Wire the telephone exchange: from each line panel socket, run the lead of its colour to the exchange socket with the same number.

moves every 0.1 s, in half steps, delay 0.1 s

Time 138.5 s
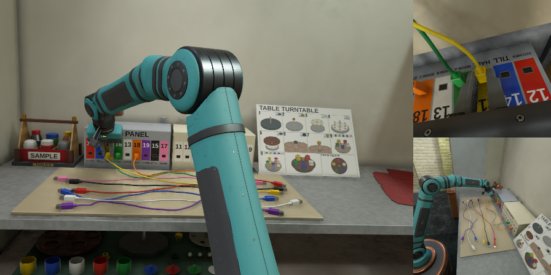C511 R417578556495583556400500491014

hold
hold
hold
R503498496500500500510
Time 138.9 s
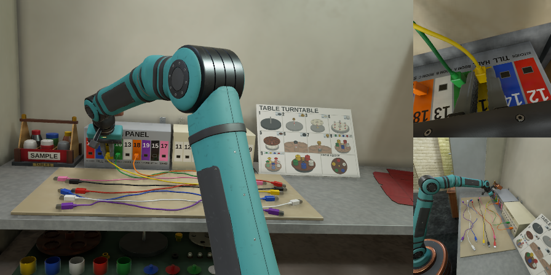C511 R417579556494581558400500490014

R503498496500500500508
hold
hold
R505492496500504500500
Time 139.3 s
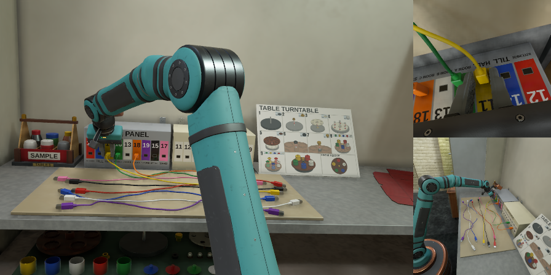C511 R417579556494581558400500490022

R506486490500510500500
R516476479500520500500
R531466467500530500500
R554462456500536500500
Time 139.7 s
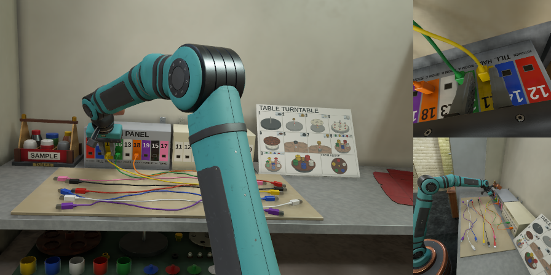C511 R419577554498581558400500498022

R579462451500540500500
R602466449500542500500
R620470449500542500500
R630476451499542498500
